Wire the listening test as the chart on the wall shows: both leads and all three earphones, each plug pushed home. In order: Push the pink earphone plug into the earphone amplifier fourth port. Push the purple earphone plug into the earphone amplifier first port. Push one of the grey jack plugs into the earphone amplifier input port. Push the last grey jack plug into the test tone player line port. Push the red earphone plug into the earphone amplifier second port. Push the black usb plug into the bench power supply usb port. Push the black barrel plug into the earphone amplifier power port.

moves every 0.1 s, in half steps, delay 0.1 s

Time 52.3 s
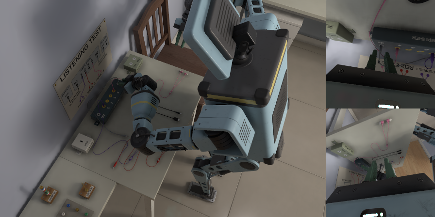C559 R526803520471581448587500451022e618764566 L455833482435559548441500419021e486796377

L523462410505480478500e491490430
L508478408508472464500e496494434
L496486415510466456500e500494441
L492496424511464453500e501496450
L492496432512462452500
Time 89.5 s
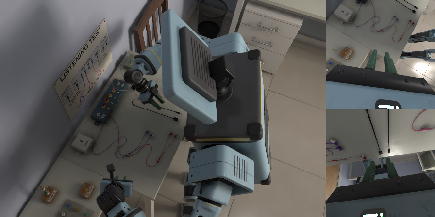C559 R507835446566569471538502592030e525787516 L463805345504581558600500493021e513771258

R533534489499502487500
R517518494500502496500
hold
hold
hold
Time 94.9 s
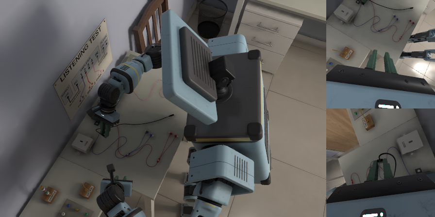C559 R433818398480583448415511551015e496782481 L463805345504581558600500493021e513771258

R395534521489486524500e489508457
R409544532494490516500e490506454
R437546528496496509500
R466544517
R485524510
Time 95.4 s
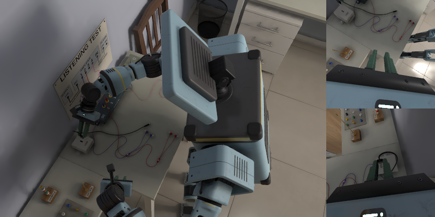C559 R410828403474575440409501541015e494784470 L463805345504581558600500493021e513771258

R496512505501500502500
hold
hold
hold
R500500500
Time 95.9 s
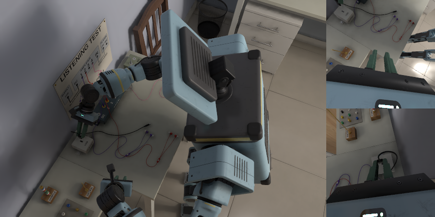C559 R409830404473575440409500541015e494785470 L463805345504581558600500493021e513771258

hold
hold
hold
hold
hold
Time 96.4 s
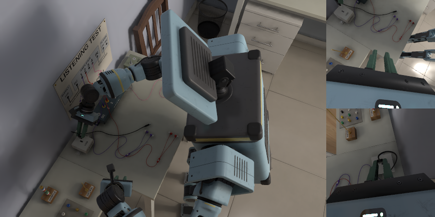C559 R409830404473575440409500541015e494784470 L463805345504581558600500493021e513771258

R497508499
R497516499
R496524500
R494528499
R496526498
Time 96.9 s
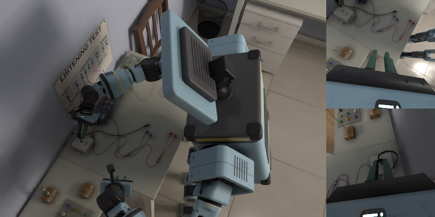C559 R408834404473575440409500541015e494786466 L463805345504581558600500493021e513771258

R497520499
R498516501
R500512500
R500510500
R500510500
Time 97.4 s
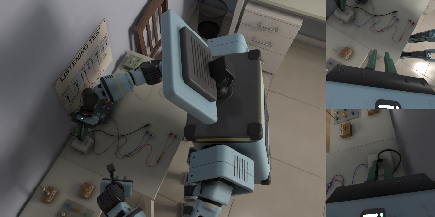C559 R407838404473575440409500541015e494787464 L463805345504581558600500493021e513771258

hold
hold
hold
R500512500
R500514500
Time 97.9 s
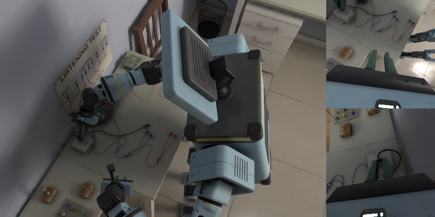C559 R407838404473575440409500541015e494787464 L463805345504581558600500493021e513771258

R500516500
hold
hold
R500518500
R500524500
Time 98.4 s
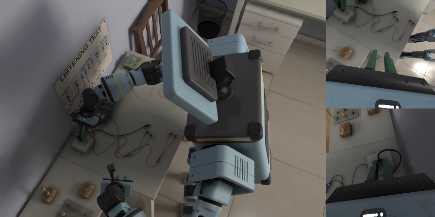C559 R408838404473575439409500541015e494787464 L463805345504581558600500493021e513771258

R500530500
R500532500
hold
hold
R500516500
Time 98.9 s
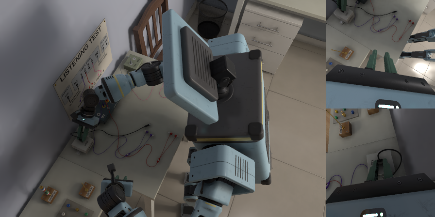C559 R408840404472574439409500541015e494788464 L463805345504581558600500493021e513771258

R500508500
R500502500
R499500498
R499498498
hold
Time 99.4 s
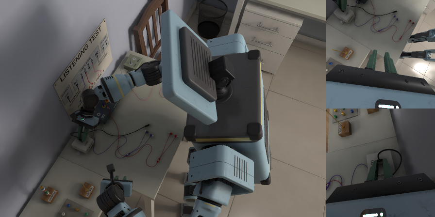C559 R408839404473575440409500541015e494787464 L463805345504581558600500493021e513771258

hold
R500506500
R500514500
R501520502
R501526502
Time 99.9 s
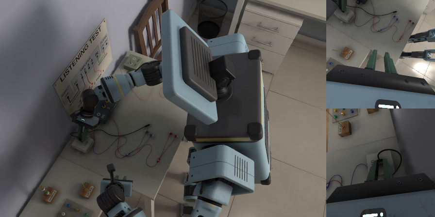C559 R408839404472575440409500541015e494787463 L463804345504581558600500493021e513771258

R501528502
R501526502
R500518500
R500508500
R500504500
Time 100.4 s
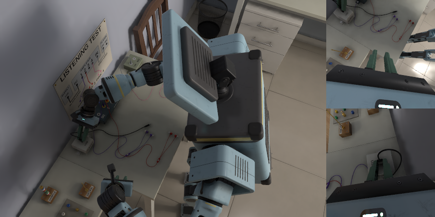C559 R408840404472574439409500541015e494788464 L463805345504581558600500493021e513771258

R500500500
R500498500
hold
hold
hold
R500496500
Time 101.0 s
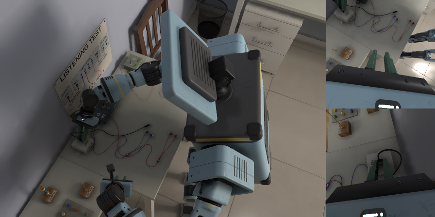C559 R408839404473576440409500541015e494787464 L463805345504581558600500493021e513771258

hold
hold
R500500500
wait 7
R500500500500500500515
hold
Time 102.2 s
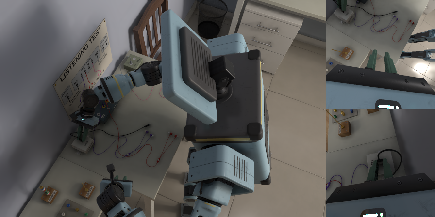C559 R407839404473575440409500541016e494787464 L463805345504581558600500493021e513771258

hold
hold
hold
hold
R505486511 L503504517500506500500
R512468526 L507510538500512500500
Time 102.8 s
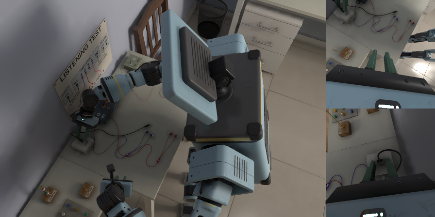C559 R408839404473575440409500541030e494787465 L463805345505581558600500492021e512772258

R522448545 L511516566500522500500
R534438557 L514520586500528500500
R549438566 L515524599502532499500
R564444571 L519526604502536499500
R575456573501500497500e551494603 L520526606500536500500
